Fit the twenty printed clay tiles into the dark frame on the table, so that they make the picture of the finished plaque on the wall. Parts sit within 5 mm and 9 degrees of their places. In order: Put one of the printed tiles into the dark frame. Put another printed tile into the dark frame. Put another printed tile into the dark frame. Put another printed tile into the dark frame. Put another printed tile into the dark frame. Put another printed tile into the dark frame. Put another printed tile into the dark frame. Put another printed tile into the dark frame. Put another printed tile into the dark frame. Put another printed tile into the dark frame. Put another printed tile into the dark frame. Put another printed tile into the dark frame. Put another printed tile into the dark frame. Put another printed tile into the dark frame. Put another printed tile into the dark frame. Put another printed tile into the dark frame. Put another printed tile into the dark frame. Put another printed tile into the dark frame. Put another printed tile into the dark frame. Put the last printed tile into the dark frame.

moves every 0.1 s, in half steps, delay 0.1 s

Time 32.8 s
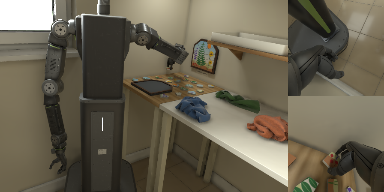C522 R560618714500600500474500596030t512511604i513569605m505538553r491535547l482535543e560571618 L388735528442579481420440491040t513487604i518434605m503434606r490434602l477432592e385615551

Re485470506 L499448497e498448499
R498498499e483468506 L498446499e497446501
Re483468506 L500444500e493444501
Re482466508 L500444500e490444501
Re482468508 L500444500e487444502
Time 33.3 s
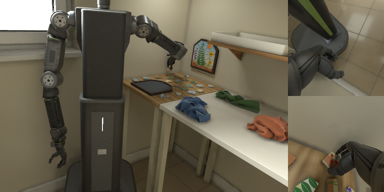C522 R560618714500600500474500596030t513511604i513569605m505538553r491535547l482535543e557565619 L388725528442579481420440491040t513487604i518434605m503434606r490434602l477432592e384604551

Re481468510 L498444499e489446503
Re478468511 L498446499e495446502
Re477466512 L498448499e502446501
Re476466514 L498450499e512448500
R499496497e476464514 L501454498e520450497
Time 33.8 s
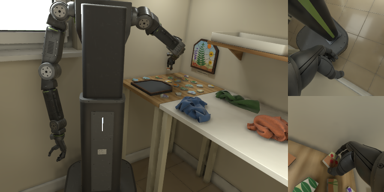C522 R560618714500600500473500596030t513511604i513569605m505538553r491535547l482535543e553558621 L388713528442579481420440491040t513487604i518434605m503434606r490434602l477432592e382593551

Re476468514 L501460498e518456496
Re479472513 L501464498e511462497
Re483478511 L498470499e503470499
L498476499e500476500
L498484499e500482500
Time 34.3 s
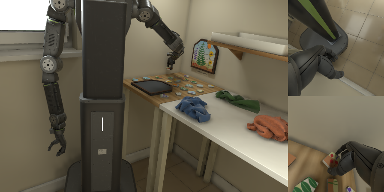C522 R560618714500600500474500596030t513511604i513569605m505538553r491535547l482535543e548552624 L389704528442579481420440491040t513487604i518434605m503434606r490434602l477432592e385584551

L499490497e500490500
hold
hold
hold
R489492487 L498500499
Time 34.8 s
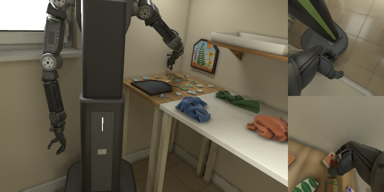C522 R560618714500600500474500596030t513511604i513569605m505538553r491535547l482535543e547550625 L388702528442579481420440491040t513487604i518434605m503434606r490434602l477432592e385582551

R479488472
R463488452
R448488432
R432490412
R421492399499502502500
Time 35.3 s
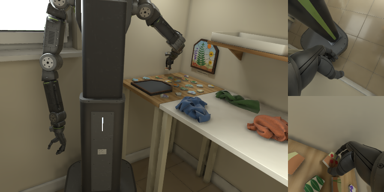C522 R556617708501600501474500597030t513511604i513569605m505538553r491535547l482535543e553551616 L388702528442579481420440491040t513487604i518434605m503434606r490434602l477432592e385582551

R412496391499506502500
R408498389499514502500
R408498389499522502500e516510410
R410498390499530502500
R415498393499538502500
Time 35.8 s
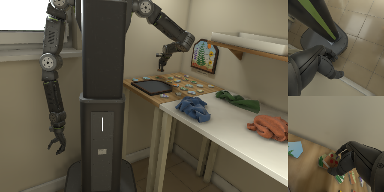C522 R538616687501600500480500598030t513511604i513569605m505538553r491535547l482535543e563548596 L388702528442579481420440491040t513487604i518434605m503434606r490434602l477432592e385582551

R419500398499544502500
R425502404500548500500
R430502408500550500500
R433504415500550500500
R435504418500550500500
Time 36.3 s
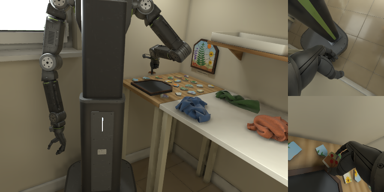C522 R523616668500600500506500600030t513511604i513569605m505538553r491535547l482535543e554561576 L388702528442579481420440491040t513487604i518434605m503434606r490434602l477432592e384582551

R438508422500548500500
R440510423498548499500
R442510427498548499500
R443514430498548499500e372536429
R448516437500546500500e374526435
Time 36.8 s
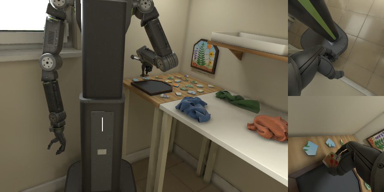C522 R509618649500600500543500590030t513511604i513569605m505538553r491535547l482535543e535571561 L388702528442580481420440491040t513487604i518434605m503434606r490434602l477432592e385582551

R455520445498540499500
R466522458499532497500
R475524470499522497500
R486520483
R493510492500506500500
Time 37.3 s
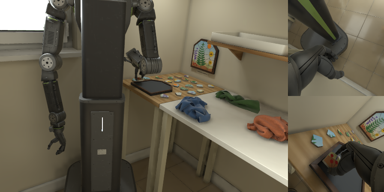C522 R500622639500600500566500575030t513511604i513569605m505538553r491535547l482535543e514575551 L388702528443580481420440491040t513487604i518434605m503434606r490434602l477432592e385582551

hold
hold
hold
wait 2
R503502504
hold
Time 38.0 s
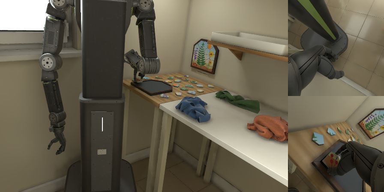C522 R499623638500600500568500574030t513511604i513569605m505538553r491535547l482535543e513575550 L388702528443580481420440491040t513487604i518434605m503434606r490434602l477432592e385582551

hold
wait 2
R502506501497502501500
R502512501
R502516501
R502514501
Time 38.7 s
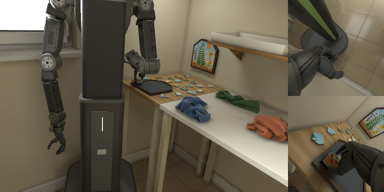C522 R500624638500600499568500573030t513511604i513569605m505538553r491535547l482535543e513575551 L388702528443580481420440491040t513487604i518434605m503434606r490434602l477432592e385582551

R502512501
R500508500
R500506500
hold
hold
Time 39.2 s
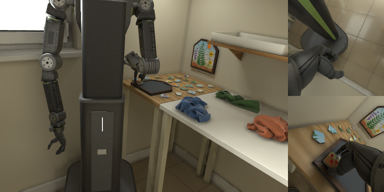C522 R500627638500600499568501573030t513511604i513569605m505538553r491535547l482535543e512575551 L388702528443580481420440491040t513487604i518434605m503434606r490434602l477432592e385582551

R497500501t500508499i500493500r500501500
Rt500503500i500498500
Rt500499500i500501500r500499500
R500500500t500498500r500499500
Rt500498500i500501500
Ri500501500
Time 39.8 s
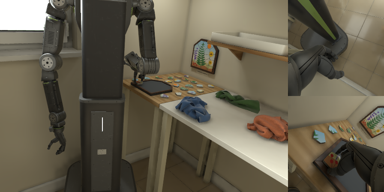C522 R500627638500600499568501573032t512509604i513571605m505538553r491535547l482535543e512576551 L388702528443580481420440491040t513487604i518434605m503434606r490434602l477432592e385582551

R502498501t500499500
R503488502t500499500m500499504r500500503l500500502
R510476503t500499500m500499506r500499503l500499503
R528462507m500499506r500499506l501498505
R553454511t500501500i500498500m500500506r500499506l501498506
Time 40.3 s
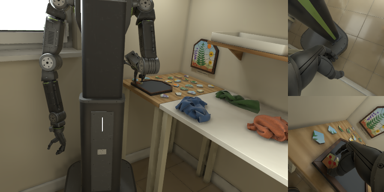C522 R500625638500600499568501573034t512508604i513572605m505537557r491534549l482534544e512575551 L388702528443580481420440491040t513487604i518434605m503434606r490434602l477432592e385582551

R583456516t500505500i500495500m500500503r500500504l501499504e553490507
R605464522500502500500t500501500i500498500m500500502r500500502l500500502e565486511
R621474526499508497500e549490511
R627484527501516498500t500499500e524496514
R630492526501524498500e514504519
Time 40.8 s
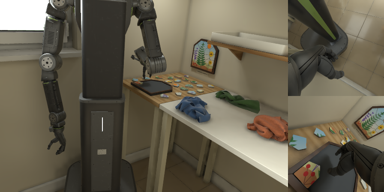C522 R517618642500600499569501572030t512510604i513569605m505536562r491534555l482533550e522573552 L388702528442580481420440491040t513487604i518434605m503434606r490434602l477432592e385582551

R628498525500532500500e516506529
R628504525500538500500e517510539
R627508527501542498500e515512547
R622514524501544498500e511514554
R615516523501546498500e509514558
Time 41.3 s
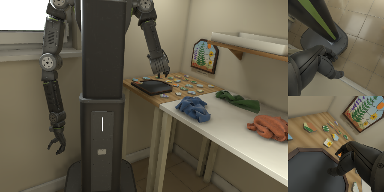C522 R544617647499600499583501555031t512509604i513569605m505536562r491533555l482533550e526575558 L388702528442580481420440491040t513487604i518434605m503434606r490434602l477432592e385582551

R601520520501544498500e507512557
R584522517501540498500
R564524513501530498500
R544524508501522498500
R525516505
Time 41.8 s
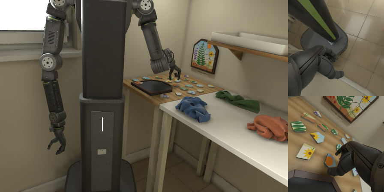C522 R564621651499600500596501529031t512509604i513569605m505536562r491533555l482533550e528577569 L388702528442580481420440491040t513487604i518434605m503434606r490434602l477432592e385582551

hold
hold
hold
hold
R498500499500502500500
R498502499
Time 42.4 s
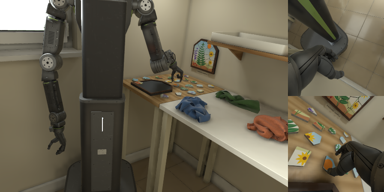C522 R568623652500600500597500524031t512509604i513569605m505536562r491533555l482533550e527577572 L388702528442580481420440491040t513487604i518434605m503434606r490434602l477432592e385582551

R498514499500500500500
R497526498
R497534498
R497536496
R499530497
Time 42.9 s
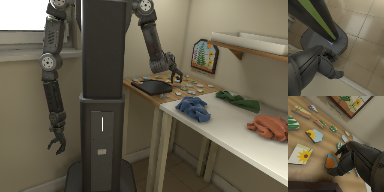C522 R567628652500600500597500524031t512509604i513569605m505536562r491533555l482533550e527578572 L388702528442580481420440491040t513487604i518434605m503434606r490434602l477432592e385582551

R498522499
hold
hold
hold
R500500500t500503500i500497500
Rt500505500i500495500
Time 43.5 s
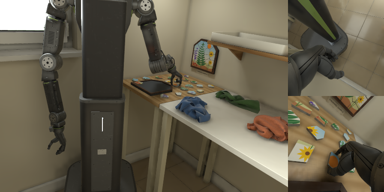C522 R567631651500600500597500524031t512509604i513569605m505536562r491533555l482533550e526578573 L388702528442580481420440491040t513487604i518434605m503434606r490434602l477432592e385582551

Rt500505500i500495500
Rt501500500i500499500
Rt501504500i501496500m500500499l500500499
Rt501509499i501491499m500500497r500500498l501500498
R498498499t500510499
R498490499t500510499i501491499m500500497r500500497l501500498
R497478498498498499500m500500497l501500498
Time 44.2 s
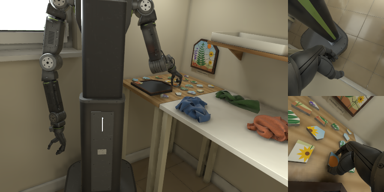C522 R567632651500600500597500524025t513513604i513565605m505536560r492533554l483533549e526578573 L388702528442580481420440491040t513487604i518434605m503434606r490434602l477432592e385582551

R493458496498496499500r500500498
R487442490500492500500i500490499m500500497r500500498l500500498e514490476
R473432478500482500500e516484454
R458432465500472500500m500500498r500500498l500500498e514480434
R441450454500466500500m500500498r500500498e506476419
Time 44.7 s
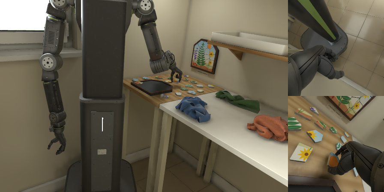C522 R565623650500600500596500528025t513513605i512565605m505536556r492533551l482533546e527577569 L388702528442579481420440491040t513487604i518434605m503434606r490434602l477432592e385582551

R432474446500464500500
R433504447500468500500
R439528453499476502500m500501499r500501499l500501499
R457540467499486502500
R474540481
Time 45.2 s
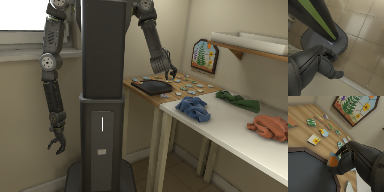C522 R553619640501600500587500549025t513513605i512565605m505537553r492533549l482533544e526572553 L388702528442580481420440491040t513487604i518434605m503434606r490434602l477432592e385582551

R489528491
hold
R498504499r500501499l500501499
hold
hold
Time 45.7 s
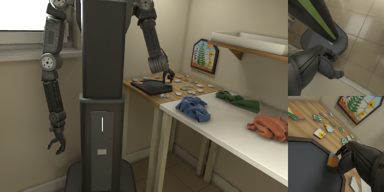C522 R550624638500600500586500551026t513513605i512565605m505537553r492534548l482534543e523572550 L388702528442580481420440491040t513487604i518434605m503434606r490434602l477432592e385582551

R497504501500498500500
R497508501r499501499l500501500
R497512501e508496498
R500512500e514494499
R500510500e514494499
R500508500
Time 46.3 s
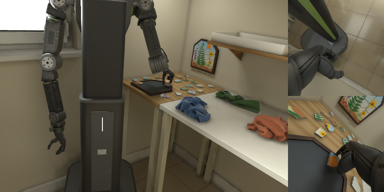C522 R549626637500600500585500552026t513513605i512565605m505537553r491536547l481535543e524572550 L388702528442580481420440491040t513487604i518434605m503434606r490434602l477432592e385582551

hold
R500504500
hold
Rt500507499i501493499
Rt500502500i500498500
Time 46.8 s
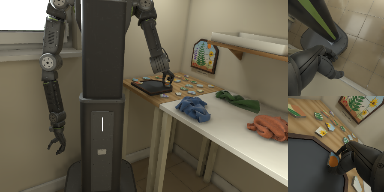C522 R550627637500600500585500552026t513513605i512565605m505537553r491536547l481536543e525571550 L388702528442580481420440491040t513487604i518434605m503434606r490434602l477432592e385582551

Rt500499500i500501500
Rt500499500i500501500
Rt500498500i500502500
Rt500498500
R499498502
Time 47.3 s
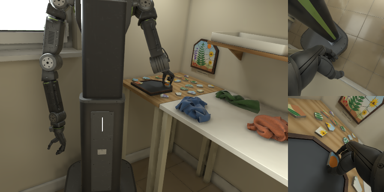C522 R550627637500600500585500552029t512510605i512568605m505537553r491536547l481536543e525571550 L388702528442580481420440491040t513487604i518434605m503434606r490434602l477432592e385582551

R498486503501498498500i500501500m500499504r500498502l500499501
R493472508501496498500t500501500m500500505r500499505l501498503
R478458522500488500500t500501500m500500505l501498505
R461450542500478500500t500499500i500501500m500500505r500500503l500499503
R439452569500466500500t500499500m500499504r500500502
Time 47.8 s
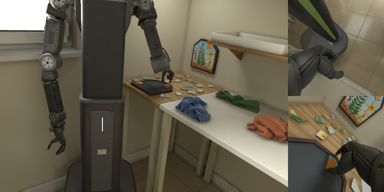C522 R548622640500600500583500555030t512510605i512569605m505537558r491534551l482533547e526571550 L388702528442580481420440491040t513487604i518434605m503434606r490434602l477432592e385582551

R421462589500458500500m500500503l500500501e528514566
R410478601500454500500r500500502e523518582
R405492605500452500500l501500501e516520591
R404502607501454503500r500500502l501500501e504524596
R403510604501458503500l500500501e493522599
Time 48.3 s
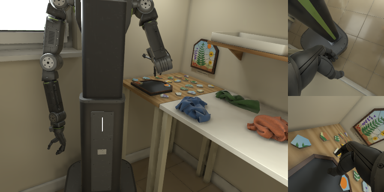C522 R531617658501600500563500578031t512509605i512569605m505537562r491534554l482533548e530574564 L388702528442580481420440491040t513487604i518434605m503434606r490434602l477432592e385582551

R412518597501468503500l500500501e482522595
R420524586502476501500l500500501
R441528565
R457528545
R476522523
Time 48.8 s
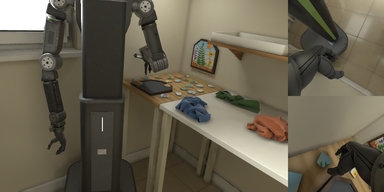C522 R515621677500600500547500588031t512509605i512569605m505537562r491534555l482533549e527579582 L388702528443580481420440491040t513487604i518434605m503434606r490434602l477432592e384582551

hold
R496504503
hold
hold
R500512500498498499500
R500526500
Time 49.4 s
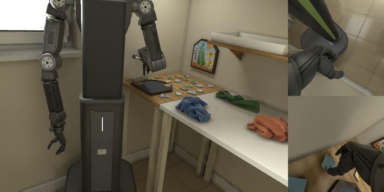C522 R513623679500600500547500588031t512509605i512569605m505537562r491534555l482533550e524580585 L388702528442580481420440491040t513487604i518434605m503434606r490434602l477432592e384582551

R500536500
R501536498
R501530498
R501522498
hold
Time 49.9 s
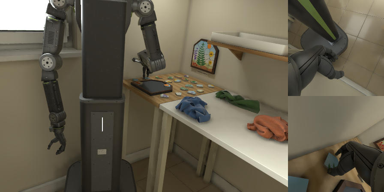C522 R513630679500600499546500589031t512509605i512569605m505537562r491534555l482533550e523580585 L388702528443580481420440491040t513487604i518434605m503434606r490434602l477432592e384582551

hold
hold
R498500499t500502500i500497500
Rt500505500i500495500
hold
Rt501500500i500499500
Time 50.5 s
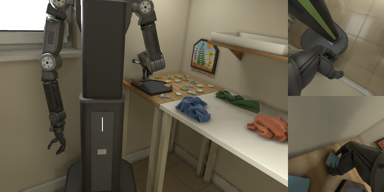C522 R513631679500600500546500589029t512510605i512568605m505537562r491534555l482533550e523580585 L388702528442580481420440491040t513487604i518434605m503434606r490434602l477432592e384582551

Rt501504499i501495499
Rt501509499i502490499m500500497r500500498l501500498
R501498498t500509499i501491499
R501488498t500510499i501490499r500500498
R502474497500498500500m500500497r500500498l501500498
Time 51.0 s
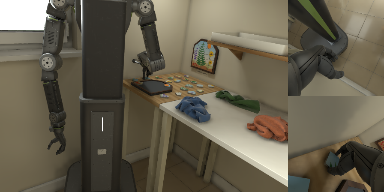C522 R513631679500600500546500589026t513512604i513565605m505537560r491534553l482533548e523580585 L388702528442580481420440491040t513487604i518434605m503434606r490434602l477432592e384582551

R510454490500496500500r500500498
R521436479500492500500m500500497r500500498l500500498
R542430457500484500500
R561434435500476500500i500491499m500500498r500500498l500500498e593452435
R580454418500474500500
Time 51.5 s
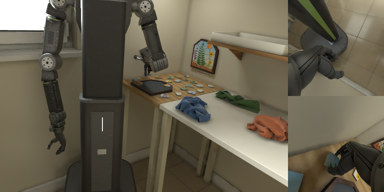C522 R516622676500600500542500591026t513512604i513565605m505537556r491534551l482533546e528578582 L388702528443580481420440491040t513487604i518434605m503434606r490434602l477432592e384582551

R586478411499476502500m500500498r500501498l500501498
R583506413499484502500
R571526425
R550536448500496500500m500501499r500501498l500501499
R530538466
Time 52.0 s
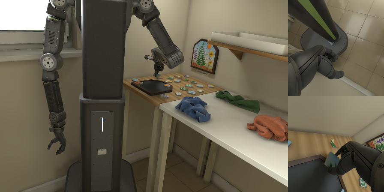C522 R533618659500600500529500596026t513512604i512565605m505537554r492535548l482534543e545565564 L388702528442579481420440491040t513487604i518434605m503434606r490434602l477432592e385582551

R514528483
hold
R501506498
hold
hold
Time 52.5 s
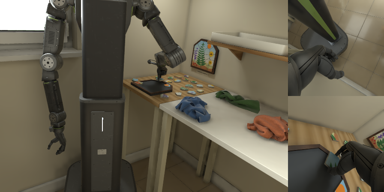C522 R537624654500600500528500596027t513512604i512565605m505538553r492536547l482535542e546564560 L388702528442580481420440491040t513487604i518434605m503434606r490434602l477432592e385582551

hold
hold
hold
R497498501
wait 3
R498504499
R499510497503498499500
R499514497
R498514499
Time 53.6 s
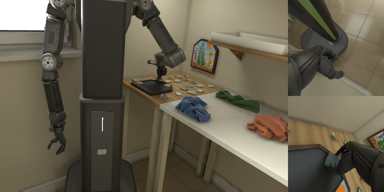C522 R537624654500600500528500596027t513512604i512565605m505538553r492536547l482535542e545564560 L388702528442580481420440491040t513487604i518434605m503434606r490434602l477432592e385582551

R498510499
R497508501
R500506500
R500504500
hold
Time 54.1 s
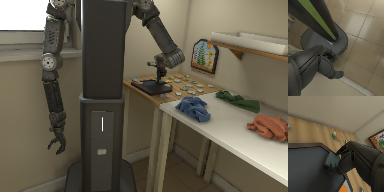C522 R536627654500600501527499596027t513512604i512565605m505538553r492536547l482535542e544565560 L388702528442580481420440491040t513487604i518434605m503434606r490434602l477432592e385582551

R499500502t500507499i501493499
Rt500502500i500498500
Rt500499500i500501500
Rt500499500i500501500
Rt500498500i500502500
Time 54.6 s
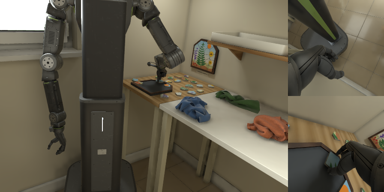C522 R537627654500600501527499596029t513510604i512566605m505538553r492536547l482535542e544565560 L388702528442580481420440491040t513487604i518434605m503434606r490434602l477432592e385582551

hold
R500498500
R500488500t500501500i500501500m500499504r500500503l500499503
R503474506500498500500t500501500m500500505r500499503
R512458520500494500500m500500505r500498506l501498505
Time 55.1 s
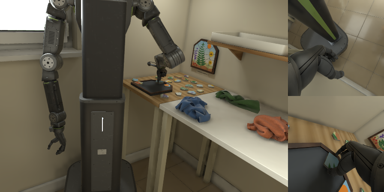C522 R537626655500600501527499596030t512510604i512568605m505537555r492535548l482534544e544565560 L388702528442580481420440491040t513487604i518434605m503434606r490434602l477432592e385582551

R524450539500490500500t500499500i500501500m500500505r500500503l500499502
R538452564500486500500r500500503l500500501
R551462585498480499500i501501500m500499503l500500501
R559476599498476499500r500500502
R565488605498474499500
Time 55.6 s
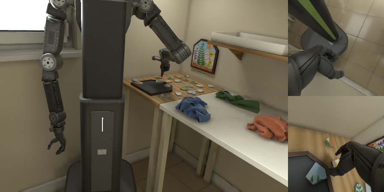C522 R543618666500600500518500598031t512509604i513569605m505537562r492534553l482533547e553559568 L388702528442580481420440491040t513487604i518434605m503434606r490434602l477432592e385582551

R566500608500474500500r500500501l500500501
R567508606500476500500l500500501
R563516597500478500500r500499501l501500501
R555520583501482498500l501500501
R541524562503486499500
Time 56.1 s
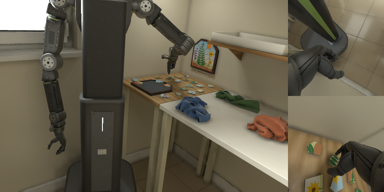C522 R557619687500600499500501600031t512509604i513570605m505536562r492534555l482533549e561551592 L388702528442579481420440491040t513487604i518434605m503434606r490434602l477432592e385582551

R525524541503490499500l500500501
R511518522
R504510509
hold
hold
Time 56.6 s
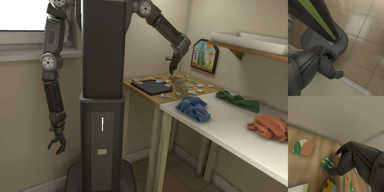C522 R562623694500600500494500600031t512509604i513570605m505536562r492534555l482533550e558552603 L388702528442579481420440491040t513487604i518434605m503434606r490434602l477432592e385582551

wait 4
R497498496
hold
hold
hold
R498512499
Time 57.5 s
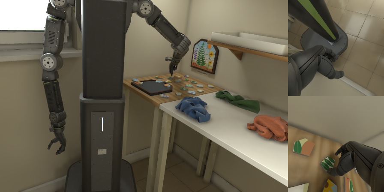C522 R562623694500600500494500600031t512509604i513570605m505536562r492534555l482533550e558552602 L388702528442579481420440491040t513487604i518434605m503434606r490434602l477432592e385582551

R497526498
R497536498
R498536499
R498530499
R498522499
